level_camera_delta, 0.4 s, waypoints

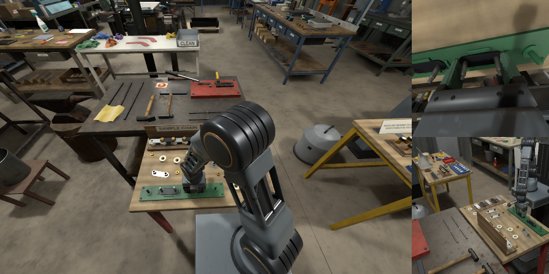R -50 682 287, 0 100 -1, 100 0 4, 73. Base. Camera 724, 0 75 66, 100 0 0

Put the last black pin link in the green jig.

R500503500500500500511 B500500500
